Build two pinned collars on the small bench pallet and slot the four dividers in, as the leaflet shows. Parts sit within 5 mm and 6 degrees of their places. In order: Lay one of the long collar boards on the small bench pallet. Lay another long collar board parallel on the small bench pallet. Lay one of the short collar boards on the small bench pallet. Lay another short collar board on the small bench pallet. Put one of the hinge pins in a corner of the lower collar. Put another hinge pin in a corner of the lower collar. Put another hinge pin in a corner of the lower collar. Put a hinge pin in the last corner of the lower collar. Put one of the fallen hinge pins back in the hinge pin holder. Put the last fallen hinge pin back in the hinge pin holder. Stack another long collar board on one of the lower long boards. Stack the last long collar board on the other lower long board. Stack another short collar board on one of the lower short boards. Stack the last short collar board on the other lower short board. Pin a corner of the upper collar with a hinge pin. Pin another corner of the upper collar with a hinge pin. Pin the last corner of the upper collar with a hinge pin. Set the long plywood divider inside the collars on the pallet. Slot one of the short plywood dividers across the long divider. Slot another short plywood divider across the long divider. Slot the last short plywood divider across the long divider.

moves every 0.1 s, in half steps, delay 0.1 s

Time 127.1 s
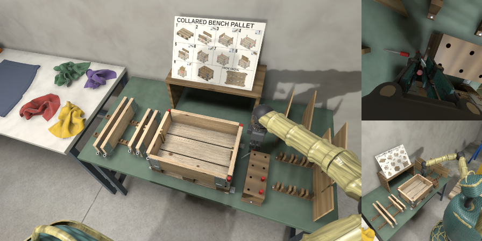C552 R567739390504600499465500406014e605643284

R511500505e502508500
R513500507
R515500507
R513498507
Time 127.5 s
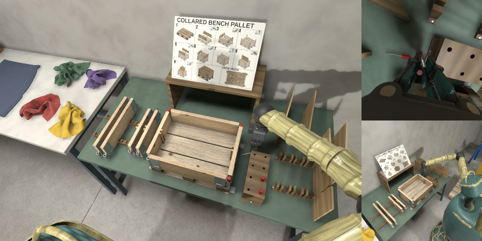C552 R570739391504600499465500406014e606644284

R513498507
R513498507
R511500507
R507500504
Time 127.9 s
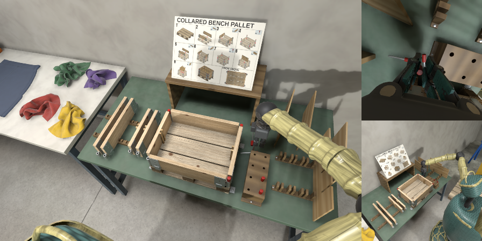C552 R573739393504600499465500406014e606644285

hold
hold
hold
R496488501
R492478498498498498500
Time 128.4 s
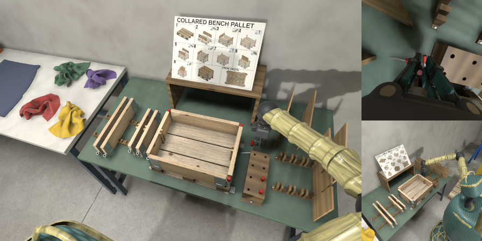C552 R573738393504600499465500406014e605644284

R483474492499498496500
R473480484e497486493
R464488476e502494490
R463500471e502496490
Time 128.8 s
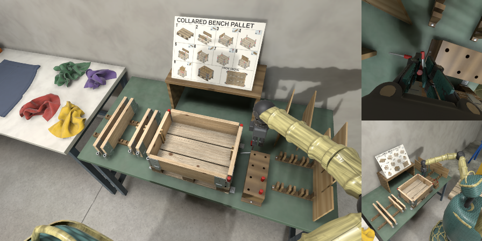C552 R568734390506600499466501406014e605641283

R474514480e503502497
R486522491e501506504
R494522499e501508506
R499514504e499504506
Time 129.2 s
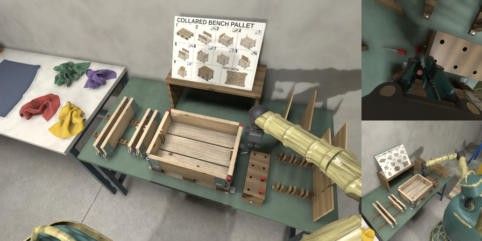C552 R565738387506600498466500406014e605642283

R499504506e499502506
R499500506e499502506
R500498508
R500498508
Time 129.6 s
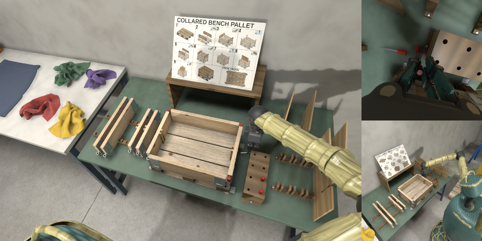C552 R565739389506600498466500406014e605642285

R500498508
R500498508
R500498508
R499500506
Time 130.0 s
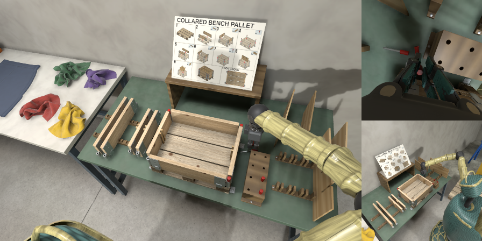C552 R565739390506600498466500406014e604642286

R499500504
hold
hold
hold
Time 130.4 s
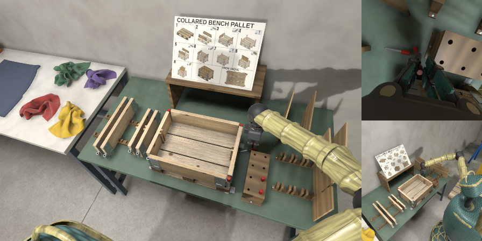C552 R565739391506600498466500406014e604642286

hold
R498484500
R498468500
R498440500e497482487
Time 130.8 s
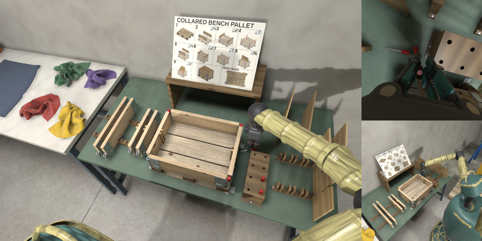C552 R565736391506600498466500406014e603641286

R498416500e496476483
R498398500e495470478
R496388501e492466480
R492388500501498504500e492468480
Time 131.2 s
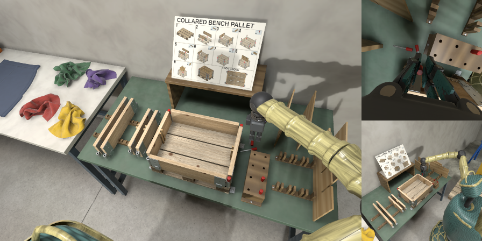C552 R565715391505600499466501406014e603635281

R488392499501496506500e492472480
R488408499501494506500e493478484
R486426499501494504500e492480488
R482454498502494502500e495488495
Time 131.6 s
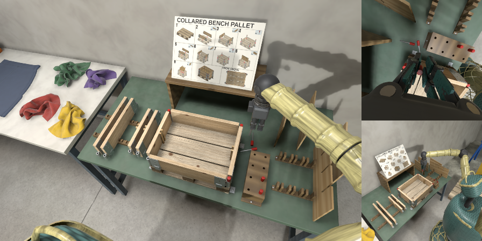C552 R562695390501600500470500405014e601629277

R476476497502490502500
R460492495500482502500
R442498493500476500500
R416498489500466500500e485490519
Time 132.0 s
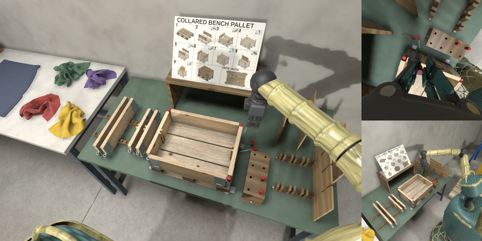C552 R554692389500600501481501402014e600627278

R399498485500458500500e482490525
R390500486500454500500e479488530
R387500485500452500500e476486536
R387498485500452502500e471484539
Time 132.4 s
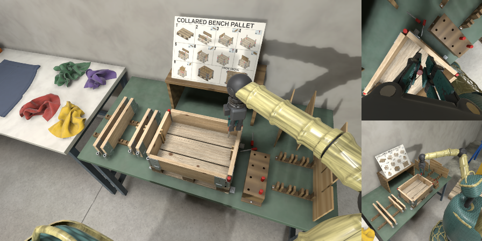C552 R532692386501600501514501401014e595624284

R387500485500452502500e468486542
R387500485500452502500e465488545
R387500485500452502500e461486547
R387498485500452502500e458488550
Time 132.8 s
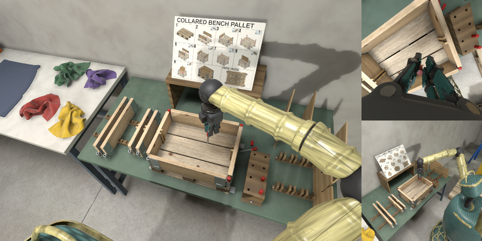C552 R507692383501600501548500412014e587621294

R387500485500452500500e456488552
R387500485500452500500e451490555
R387500485500452502500e449490554
R387500483498452502500e445492555
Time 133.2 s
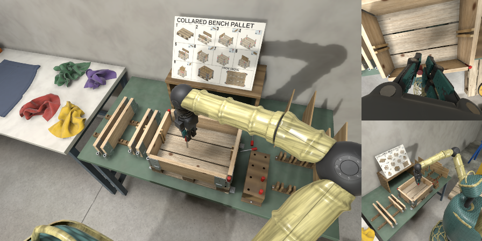C552 R483692379501600501576500435014e576618305

R387498483500454502500e440494556
R389500485502458500500e437492553
R390500486504464499500e431488550
R402500488504478499500e434484540
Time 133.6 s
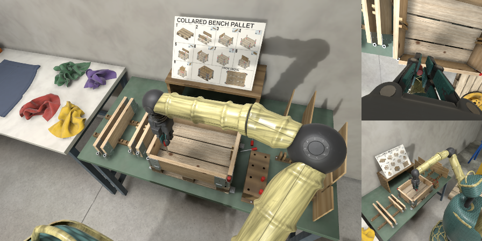C552 R459692376501600502592500462014e562616317

R418500490507490497500e439480527
R442504493506498499500e453482518
R461508493506500499500e469490511
R480508498
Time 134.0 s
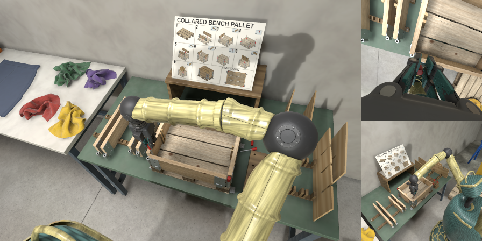C552 R446693374503600506594500466014e551612321

R492506498
hold
R500500500
hold
hold
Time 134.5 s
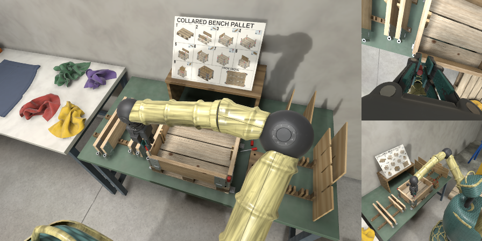C552 R445694374503600507594500466014e550612322

R500500500
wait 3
R487502505
R475506509
R471518512500500502500
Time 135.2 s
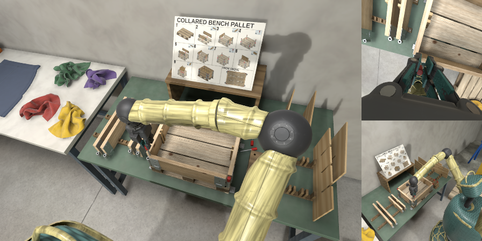C552 R442695375503600507594500466014e548612323

R475528511e483514523
R488536506e491516521
R496536501e497514514
R498530500e500510510
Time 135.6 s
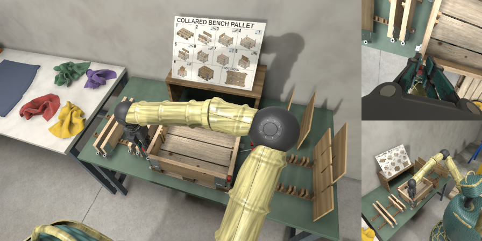C552 R439702376502600507594501466014e545615327

R500524500e500510508
R500522500
R500524498
R500528498
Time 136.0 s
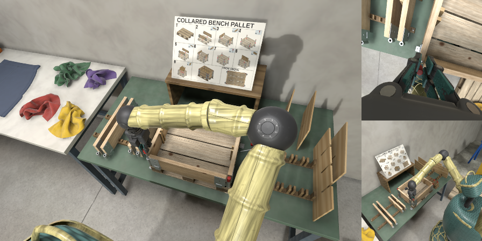C552 R439707376502600507594501466014e545617329

R500532498
R500530500e500514510
R500524500e500514510
R500516500
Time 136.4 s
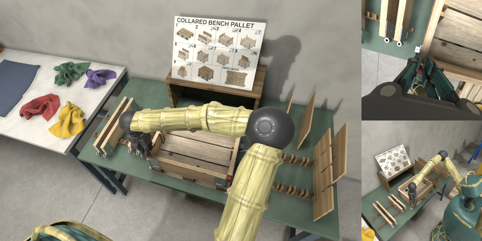C552 R439713376502600507594501466014e545619331

R500510500
R500506500
hold
hold
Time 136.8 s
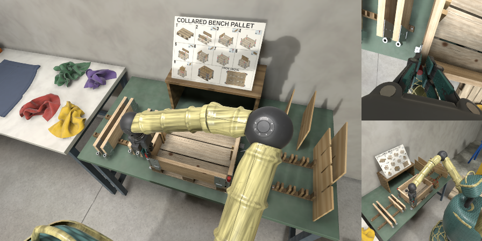C552 R439715376502600507594501466014e544619331

hold
R500500500500500500511
hold
hold
hold
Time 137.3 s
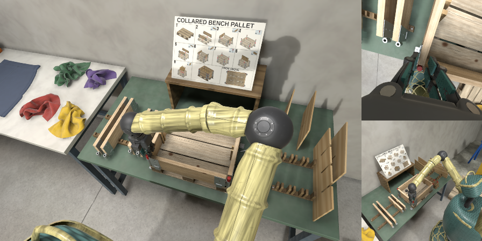C552 R439715376502600507594501466025e544619331

hold
hold
R498486500
R500472500
R504450499e510486484
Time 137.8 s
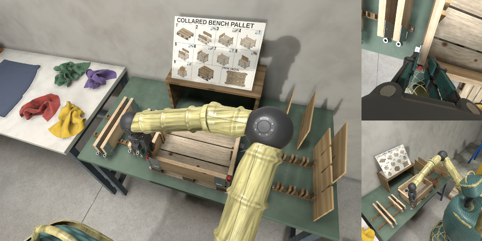C552 R439712376502600507594501466025e545618330

R512438503500500500505e517484479
R535448510e530490474
R558470515e547502474
R582492518498498500500e564516471
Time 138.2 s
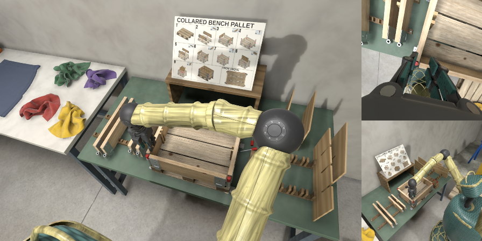C552 R446702378501600507594501466030e551616325

R599504524e573524469
R605510526498498500500e575530468
R605510526498498500500e573530467
R603510525498498500500e567530466
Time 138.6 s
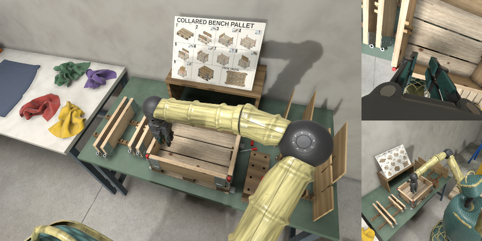C552 R468703383501600505595501468030e567623318

R603508525498498500500e564528463
R603508525e559530464
R603508525498498500500e555530465
R605510526e553530465
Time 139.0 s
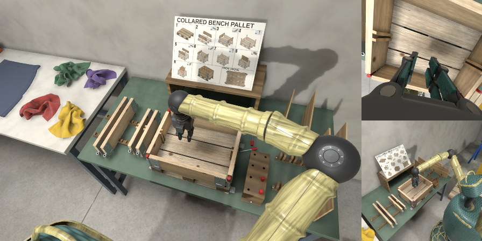C552 R493706390500600504595501469030e581629310

R603508525e547528465
R605508526500498498500e545528465
R603508525498498498500e540528468
R603508525498498500500e535528471
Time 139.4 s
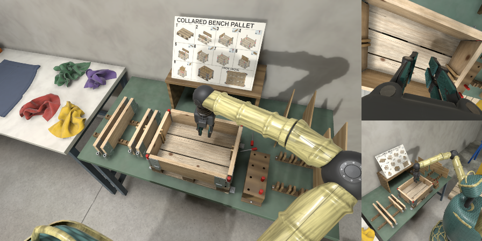C552 R513707395500600503595501470030e591636303

R603508527498498500500e533526473
R603508527e530524474
R603508525500498500500e528526478
R605510526498498500500e523522479
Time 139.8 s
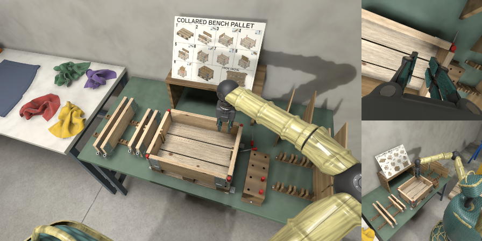C552 R536709401499600502596501472030e598642297

R603508525e520522484
R601508527500498498500e518522486
R601512525500498498500e515522489
R592528521498498498500e513526495
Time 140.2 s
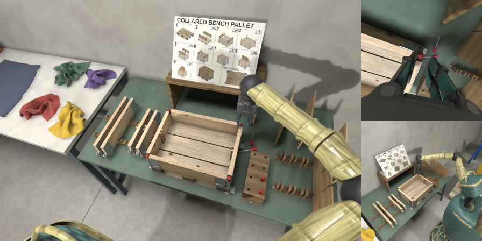C552 R558711406499600501596501473030e602647294

R578546519
R550572515
R527590508500500500500e508536510
R514592503e508538508
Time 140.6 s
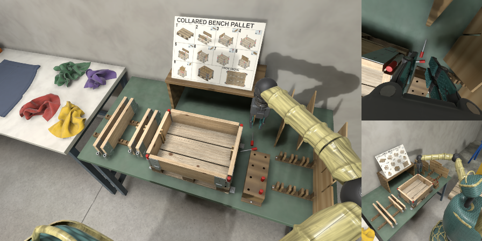C552 R570726409499600500596500474030e604654295

R506580501e507532506
R500558500e505524505
R498538500
R500522500
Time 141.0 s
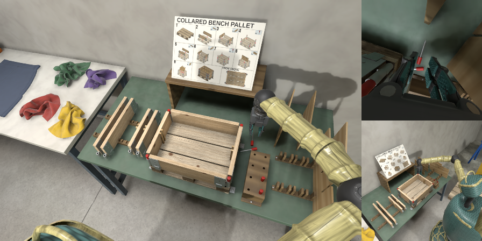C552 R571739410500600500596500474030e605659296

R500510500
hold
hold
hold
R498510500500500500497
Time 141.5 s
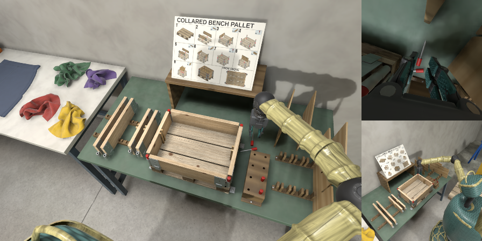C552 R572741410500600500596500474030e605659296

R498522502500500500497
R497536503500500498497
R497544505
R495542503e500520508
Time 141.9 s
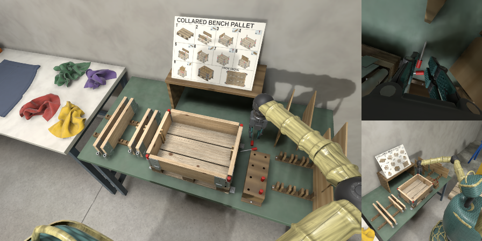C552 R571747410500600500596500474027e605661298

R498532502
R498526500
R498526500
R498526500
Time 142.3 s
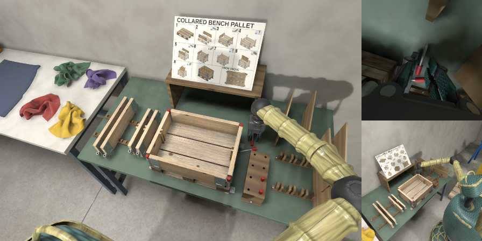C552 R571754410500600500596500474027e605664300

R500522500
R500514500
R498508500
R498504500
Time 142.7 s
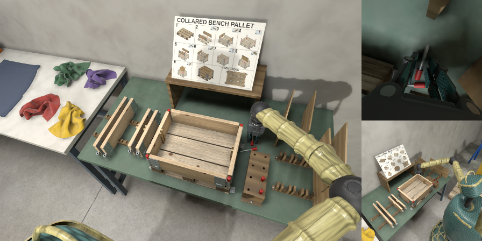C552 R571758411500600500596500474027e604665300

hold
R498500500500498500483
hold
R500500500500500500500
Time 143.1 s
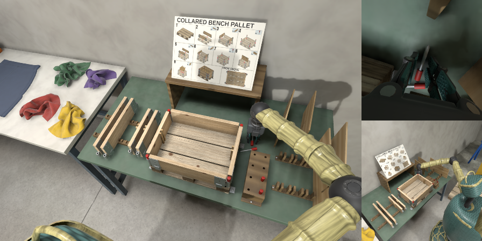C552 R571758410500600500597500474014e604665300

R500500500
hold
hold
R498490500
R498480500e503498495
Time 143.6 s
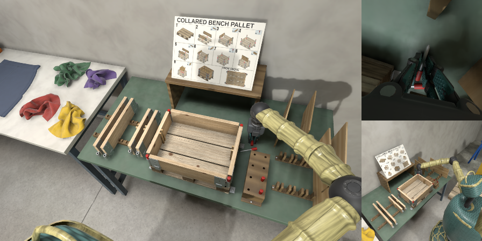C552 R571758410500600500597500474014e604665300

R500462500e504494491
R500450500
R498442502
R498444502
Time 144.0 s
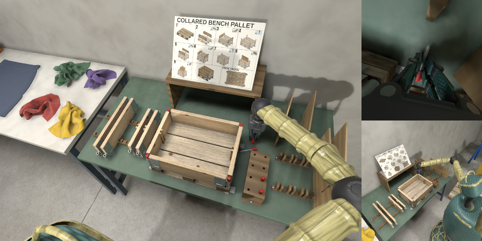C552 R571748410500600501597500474014e605662298

R500458500
R500470500
R500482500
R498490500
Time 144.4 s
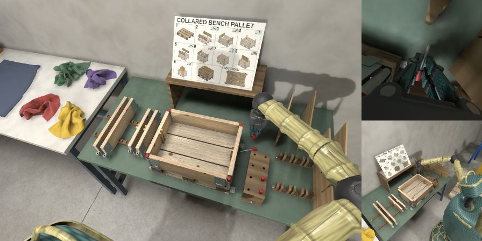C552 R571742411500600500597500474014e604659298

R498496500
hold
hold
R498484500e503502497
R500470498500496500500
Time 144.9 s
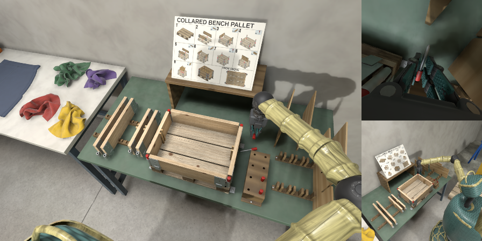C552 R571740411500600500597500474014e605659297

R503460486500488500500
R507458477500478500500
R509466467500470500500
R510478465498464502500e518504465
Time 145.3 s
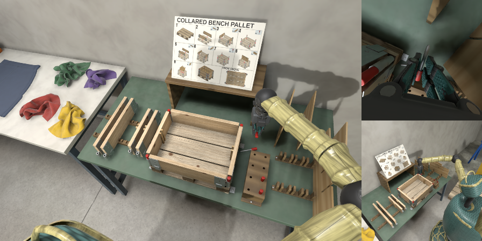C552 R573732406500600501599500489014e607656292

R512486464498462502500e520512464
R513488462500462500500
R511490461500462500500
R511490461500462500500
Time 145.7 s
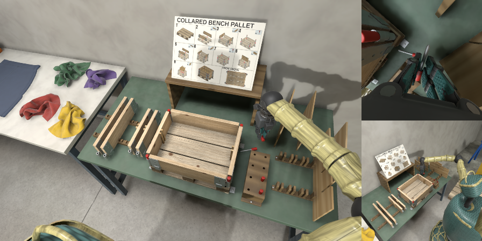C552 R575730398500600501598500517014e611658284

R513492462498462500500
R513494460498462500500
R511494461500462500500e517514463
R510492463500462500500e517516461
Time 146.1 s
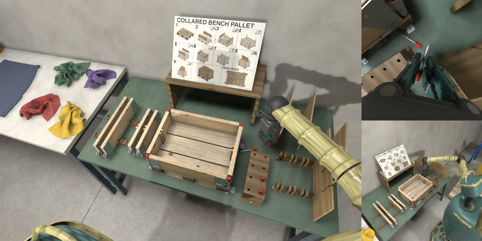C552 R578728390500600500590500545014e615660275

R513492462500462500500e514512464
R513492462500462500500e515514462
R511492461500462500500
R511494461498462500500
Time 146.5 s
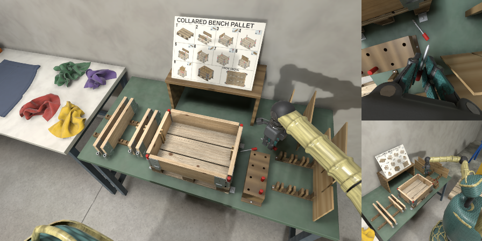C552 R581727382500600501573500568014e618663267

R511494461498462500500
R511494461500462500500
R513492462500462500500
R513492460500462500500
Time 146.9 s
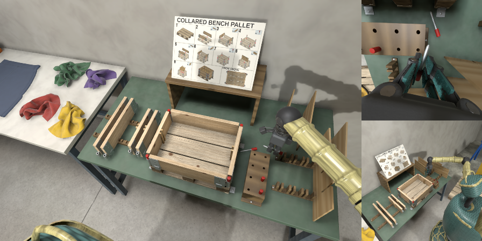C552 R584726372500600501548500588014e620665258

R514494458500468500500
R512492458498476500500
R512492464495486493500
R508494473493496484500
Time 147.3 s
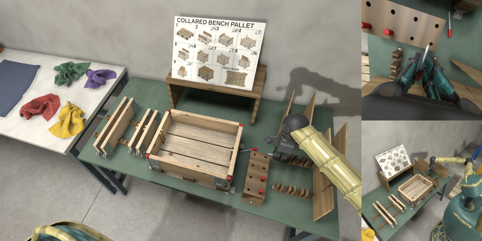C552 R587725365502600500534500594014e622668250

R506496483490500473500e496490518
R504496491487500466500e492482535
R500500498486500462500
R500500500486500462500
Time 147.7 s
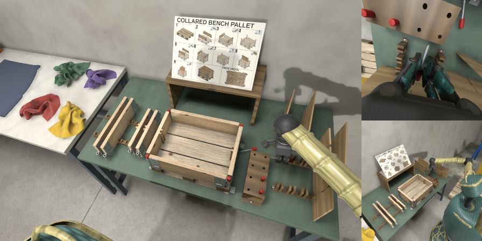C552 R588724362524597492534500594014e621665256

R500502500486500462500
R500508500487500466500e478460552
R500526500490500473500e480462545
R500546500494500482500
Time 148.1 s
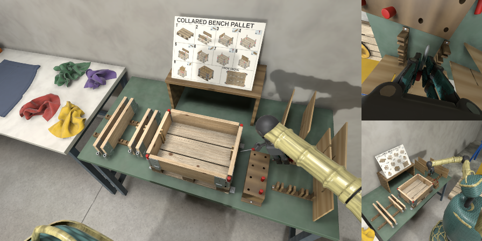C552 R589727362546587483534500594014e617657266

R500558500498500491500
R498556500
R489536502
R480514506501500504500
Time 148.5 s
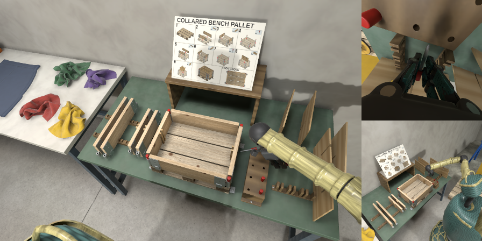C552 R588738362550585482534500594014e616658271

R478492507505500513500
R482480506509500523500
R483472504512500529500e515520458
R480472506511500531500
